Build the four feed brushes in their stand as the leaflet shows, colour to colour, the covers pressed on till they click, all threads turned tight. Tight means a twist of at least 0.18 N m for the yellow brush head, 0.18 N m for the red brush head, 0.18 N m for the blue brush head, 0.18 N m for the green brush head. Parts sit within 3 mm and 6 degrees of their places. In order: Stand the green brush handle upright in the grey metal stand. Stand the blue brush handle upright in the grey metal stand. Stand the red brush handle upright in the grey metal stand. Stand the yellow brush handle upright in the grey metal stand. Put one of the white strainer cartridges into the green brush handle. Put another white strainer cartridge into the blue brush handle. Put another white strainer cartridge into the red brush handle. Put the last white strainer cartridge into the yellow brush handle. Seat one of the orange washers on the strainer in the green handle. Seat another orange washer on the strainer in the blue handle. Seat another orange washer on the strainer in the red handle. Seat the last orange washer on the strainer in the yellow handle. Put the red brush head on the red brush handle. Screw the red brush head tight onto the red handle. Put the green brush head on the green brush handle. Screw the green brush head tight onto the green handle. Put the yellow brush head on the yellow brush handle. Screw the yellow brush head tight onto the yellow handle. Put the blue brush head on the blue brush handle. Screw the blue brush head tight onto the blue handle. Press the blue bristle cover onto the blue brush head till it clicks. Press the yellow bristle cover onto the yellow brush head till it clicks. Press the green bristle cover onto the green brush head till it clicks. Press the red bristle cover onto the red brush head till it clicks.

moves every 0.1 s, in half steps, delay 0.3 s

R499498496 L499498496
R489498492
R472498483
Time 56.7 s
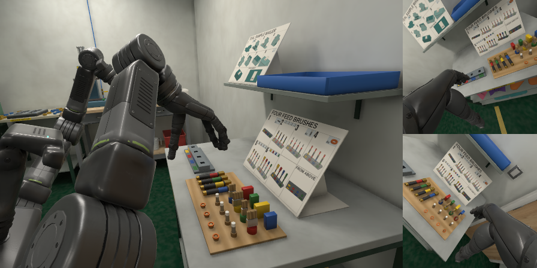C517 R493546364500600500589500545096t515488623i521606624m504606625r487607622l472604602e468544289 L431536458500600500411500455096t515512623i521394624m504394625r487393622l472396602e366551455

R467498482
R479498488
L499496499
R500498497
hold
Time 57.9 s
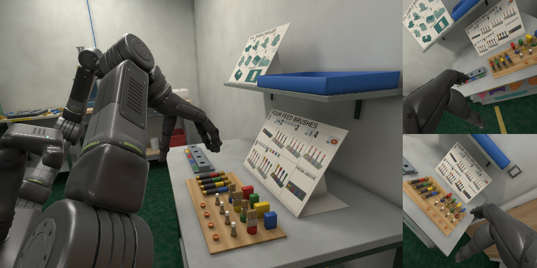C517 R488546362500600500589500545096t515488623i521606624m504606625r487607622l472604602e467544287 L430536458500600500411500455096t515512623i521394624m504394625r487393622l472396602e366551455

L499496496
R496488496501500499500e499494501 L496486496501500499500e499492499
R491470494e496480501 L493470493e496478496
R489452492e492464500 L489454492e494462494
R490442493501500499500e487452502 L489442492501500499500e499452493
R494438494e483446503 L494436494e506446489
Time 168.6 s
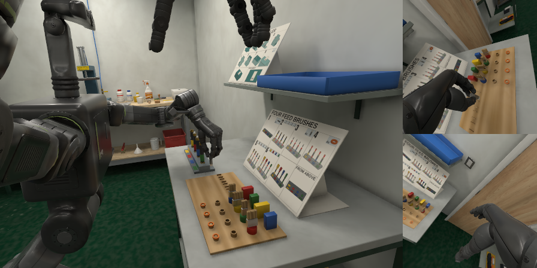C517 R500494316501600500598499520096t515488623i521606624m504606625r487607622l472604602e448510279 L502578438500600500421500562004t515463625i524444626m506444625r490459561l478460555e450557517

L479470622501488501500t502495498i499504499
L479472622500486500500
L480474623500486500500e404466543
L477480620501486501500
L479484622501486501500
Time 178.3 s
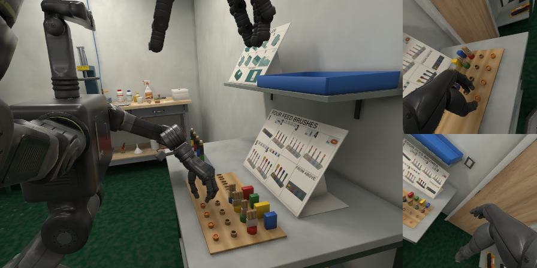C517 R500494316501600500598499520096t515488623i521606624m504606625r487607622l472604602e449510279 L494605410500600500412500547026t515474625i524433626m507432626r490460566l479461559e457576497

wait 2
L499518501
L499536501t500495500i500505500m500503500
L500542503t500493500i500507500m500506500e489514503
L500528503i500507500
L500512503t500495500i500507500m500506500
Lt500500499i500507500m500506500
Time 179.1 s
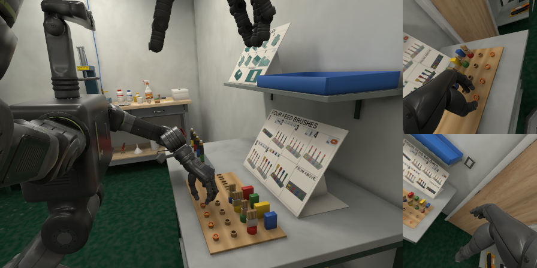C517 R500494316501600500598499520096t515488623i521606624m504606625r487607622l472604602e449510279 L494608410500600500412500547025t515473625i524434626m507433626r490460566l479461559e455578497

Lt500499500i500504499m500501500
Lt500496499i499504498m500501499r500500499l500500499
Lt501495499r500499498
Li499502499l500500498
Lr500499498
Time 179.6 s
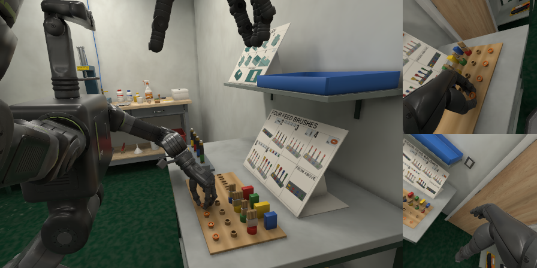C517 R500494316501600500598499520096t515488623i521606624m504606625r487607622l472604602e449510279 L494612410500600500412500547013t515469625i525442627m507440626r490460566l479461559e454579498

hold
hold
L500474503500498500500
L499450510
L500434528500498500500
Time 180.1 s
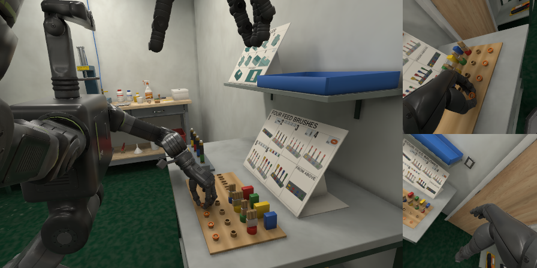C517 R500494316501600500598499520096t515488623i521606624m504606625r487607622l472604602e449510279 L494612410500600500412500547012t515468624i524442626m507440626r490459563l478461557e454579498

L501438554500496500500
L502442583500492500500
L503448603500490500500e463458578
L501452613500490500500e450456585
L503452615500490500500e442454583
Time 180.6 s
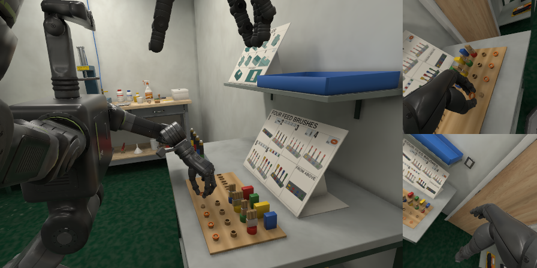C517 R500494316501600500598499520096t515488623i521606624m504606625r487607622l472604602e449510279 L494602415500600500411500546012t515468624i524442626m507440626r490459563l478461557e455574501

L501454613500490503500
L503452615500488500500
L501452616500488500500
L503452615500488500500
L503452615500490500500
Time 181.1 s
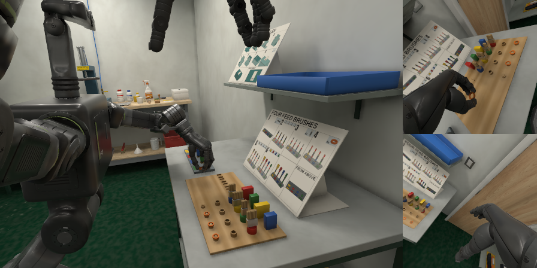C517 R500494316501600500598499520096t515488623i521606624m504606625r487607622l472604602e448510279 L494590441500600500407500538012t515468624i524442626m507440626r490459563l478461557e442564521

L503454615500490500500
L503456617500490500500
L503462612501490501500
L501476599501490501500
L501490576500492500500
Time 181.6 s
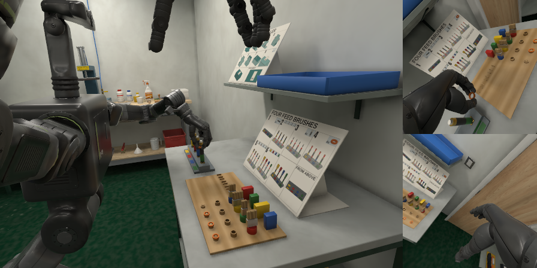C517 R500494316501600500598499520096t515488623i521606624m504606625r487607622l472604602e448510279 L494579469501600500404501529012t515468624i524442626m507440626r490459563l478461557e423554535

L502500544
L502502518
hold
L500500500
hold
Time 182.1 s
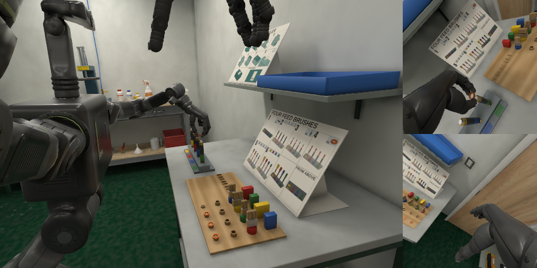C517 R500494316501600500598499520096t515488623i521606624m504606625r487607622l472604602e448510279 L495574490500600500403500522012t515468624i524442626m507440626r490459563l478461557e410548540

hold
hold
Lm500502498r500500499
L499500499
hold
L500500500
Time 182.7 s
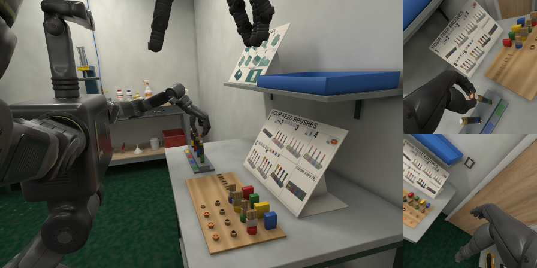C517 R500494316501600500598499520096t515488623i521606624m504606625r487607622l472604602e448510279 L495574490500600500403500522012t515468624i524442626m507440626r490459563l478461557e410548540

hold
hold
L501504504486500506500
L501510507473500510500
L503514511463500512500
L504514510463500512500
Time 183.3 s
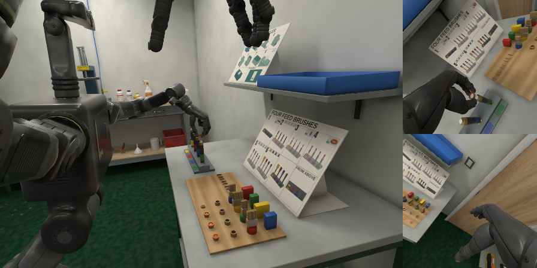C517 R500494316501600500598499520096t515488623i521606624m504606625r487607622l472604602e448510279 L495574490500600500403500522012t515468625i524442626m507440624r490459562l478461557e410548540

L506512511462500513500
L504512510462500513500
L503514511462500510500m500501500e492504500
L502514510466500509500e492506500
L501512507477500506500e497504500
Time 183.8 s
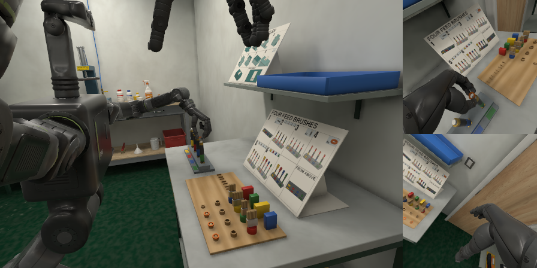C517 R500494316501600500598499520096t515488623i521606624m504606625r487607622l472604602e448510279 L495577491491596473403497523012t515468625i524442626m507440624r490459562l478461557e406549540

L500510500
L500506494
L498500490503500500500
L497498489514500497500
L496496490530500493500
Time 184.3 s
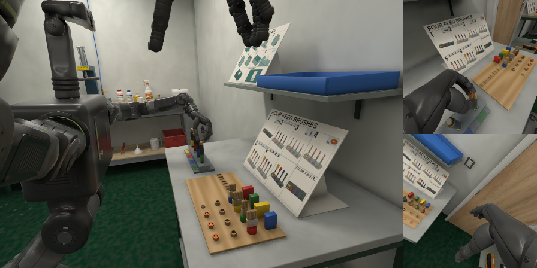C517 R500494316501600500598499520096t515488623i521606624m504606625r487607622l472604602e449510279 L495580492485586452403497524012t515468624i524442626m507440625r490459562l478461557e405550540

L497498492540500491500
L499498493542500491500
L500500492542502491500
L500502494537500491500
L500504497525500494500
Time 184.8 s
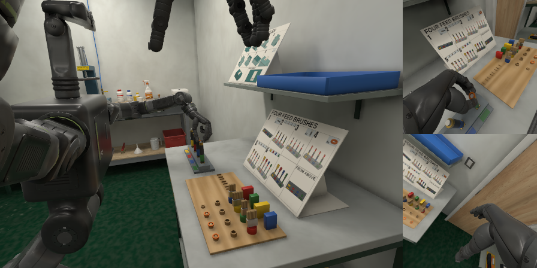C517 R500494316501600500598499520096t515488623i521606624m504606625r487607622l472604602e449510279 L495580490488593467403496523012t515468624i524442626m507440625r490459562l478461557e406549540

L499508501
hold
hold
hold
hold
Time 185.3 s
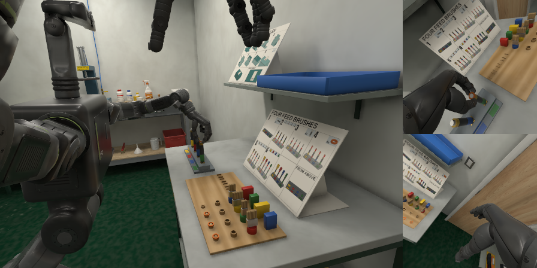C517 R500494316501600500598499520096t515488623i521606624m504606625r487607622l472604602e449510279 L495581490493599492403495522012t515468624i524442626m507440625r490459562l478461557e409549540

Lt500498500i500501500m500501500
Lt500501500i500501500m500501500
Li500499500m500499500
Lt500502500i500498500m500498500
Lt500502500i500497500m500497500
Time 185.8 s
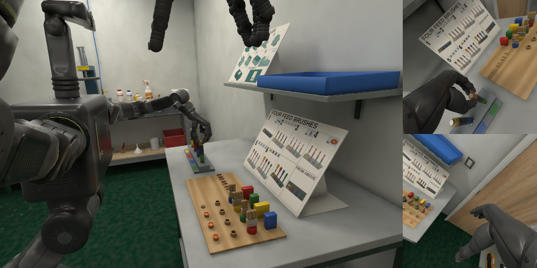C517 R500494316501600500598499520096t515488623i521606624m504606625r487607622l472604602e449510279 L495582490493599492403495522013t515468625i524441626m507439625r490459562l478461557e409549540

Lt500503500i500497500m500497500
Lt500503500i500493500m500496500r500500501l500500501
Li500494499r500500502l500500502
hold
Lr500500502
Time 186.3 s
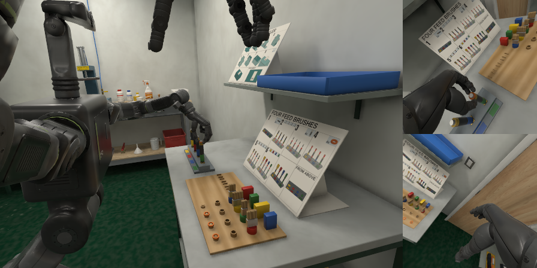C517 R500494316501600500598499520096t515488623i521606624m504606625r487607622l472604602e449510279 L495582490493599492403495522019t515471625i524438626m507437625r490459562l478461557e409549540

Li499500500
Lr500501501
Ll501500501
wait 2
L500474494t501501500i500499500m500498500
L500454483501502499500
L501458450501504499500
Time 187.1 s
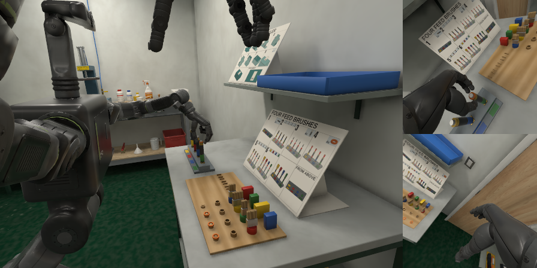C517 R500494316501600500598499520096t515488623i521606624m504606625r487607622l472604602e449510279 L495582490493599492403495522025t514473625i523433625m507434625r490460566l479461560e409549540

L500484417501506499500
L500512394501508499500
L499526387503510497500e572528470
L500534388503510497500e575528464
L499536387503510497500
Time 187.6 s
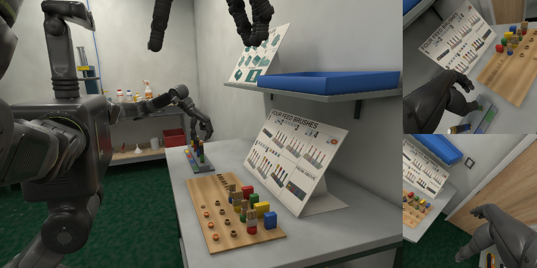C517 R500494316501600500598499520096t515488623i521606624m504606625r487607622l472604602e449510279 L495576479494600493403496525027t515474625i523432625m507432625r490460566l479461560e416550538

L499536387503510497500
L499536387503510497500
L500536388501508496500
L500536388500508497500
L497536388501508499500
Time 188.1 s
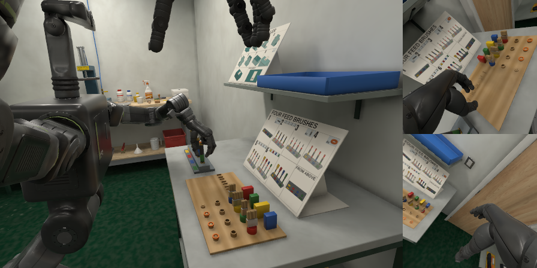C517 R500494316501600500598499520096t515488623i521606624m504606625r487607622l472604602e449510279 L496584451496600496406497533027t515474625i523432625m507432625r490460566l479461560e435558529

L499534390503510497500
L497536388503510497500e560526413
L499536390501510496500e553522412
L499536393501508496500
L499536395501508496500
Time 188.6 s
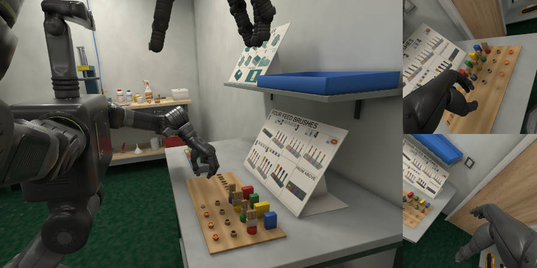C517 R500494316501600500598499520096t515488623i521606624m504606625r487607622l472604602e448510279 L496593423497600498408498540027t515474625i523432625m507432625r490460566l479461560e453567510

L499538415500506497500
L499538443500506497500
L498526473
hold
hold
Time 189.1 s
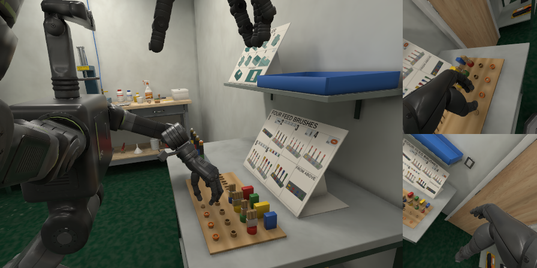C517 R500494316501600500598499520096t515488623i521606624m504606625r487607622l472604602e449510279 L497603399499600500411499546027t515474625i523432625m507432625r490460566l479461560e463572489

hold
hold
hold
hold
L499498504
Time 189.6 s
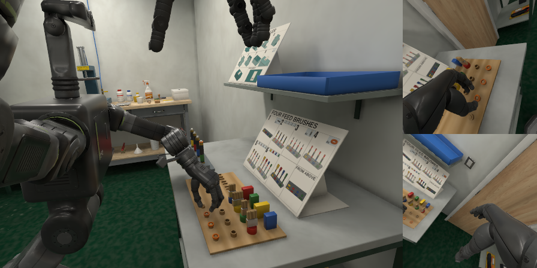C517 R500494316501600500598499520096t515488623i521606624m504606625r487607622l472604602e449510279 L497605397500600500412500547027t515474625i523432625m507432625r490460566l479461560e463574486

hold
hold
hold
L499518501
L499534501t500496500i500502500m500503500
L497538503t500494500i500505500m500505500
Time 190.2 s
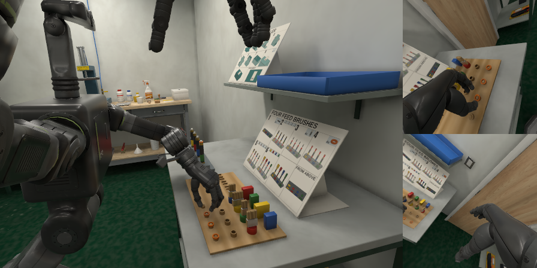C517 R500494316501600500598499520096t515488623i521606624m504606625r487607622l472604602e449510279 L497605397500600500412500547027t515474625i523432625m507432625r490460566l479461560e463574486

L499526501t500494500
Lt500494500i500505500m500505500
Lt500495500i500505500m500505500
L499498501t500500499i500505500m500505500
Lt500497499i500501500m499501500
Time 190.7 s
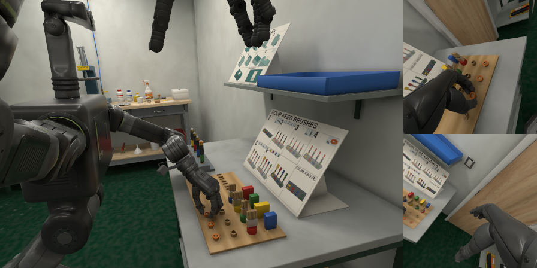C517 R500494316501600500598499520096t515488623i521606624m504606625r487607622l472604602e449510279 L496612397500600500412500547017t515468625i523437625m507436625r490460566l479461560e461577486

Lt500494498m499501499r500500499l500500499
Lr500499498l500500498
Lt500495499i500501499l500500498
Li500502499r500500498l500500498
hold
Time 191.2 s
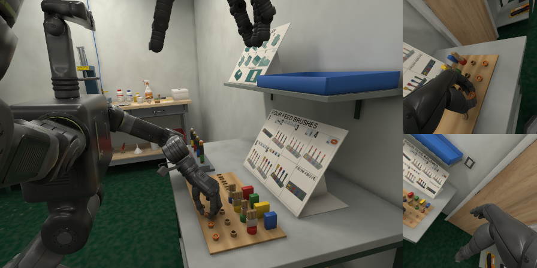C517 R500494316501600500598499520096t515488623i521606624m504606625r487607622l472604602e449510279 L496612397500600500412500547013t515467624i524439626m506439625r490460565l479461559e461578486

L500486503
L500464506e514478500
L500444517500498500500e516468510
L498440537
L496444564500496500500
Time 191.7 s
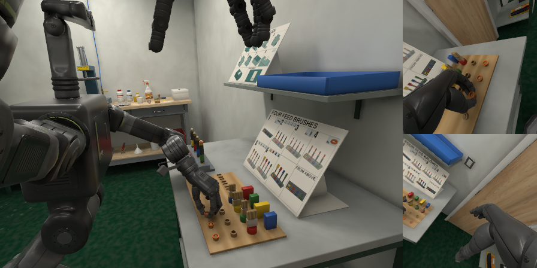C517 R500494316501600500598499520096t515488623i521606624m504606625r487607622l472604602e449510279 L496611397500600500412500547012t515466624i524439625m506439625r490460563l479461557e461578487

L495452591500494500500
L496458608500492500500
L494460615501492501500
L494462615501492501500
L494460615501492501500e442460591
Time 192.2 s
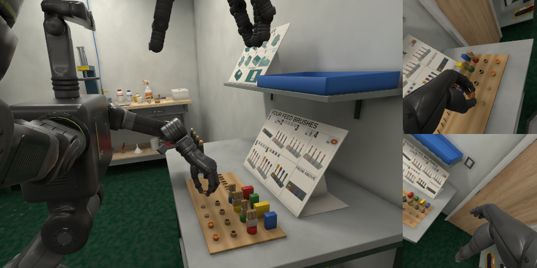C517 R500494316501600500598499520096t515488623i521606624m504606625r487607622l472604602e449510279 L496598411500600500410501544012t515466624i524439625m506439625r490460563l479461557e461571496

L496460613500492500500
L494458612500494500500
L494462612500494500500
L494462615500492500500
L496462613499492501500
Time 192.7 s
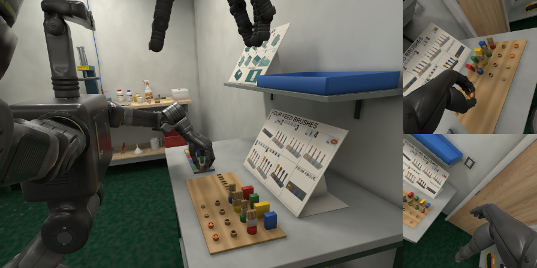C517 R500494316501600500598499520096t515488623i521606624m504606625r487607622l472604602e448510279 L494589439500600500407500538012t515466624i524439625m506439625r490460563l479461557e447563518

L494462612500492503500
L494462615501492501500
L496466616500492500500
L494470617500492500500
L496478616500492500500
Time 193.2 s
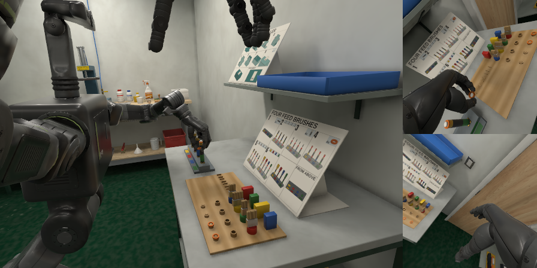C517 R500494316501600500598499520096t515488623i521606624m504606625r487607622l472604602e448510279 L493579466500600500405500532012t515466624i524439625m506439625r490460563l479461557e426554534

L496482619500492500500
L497490617500492500500
L496496608500494500500
L497502586500494500500
L498504557
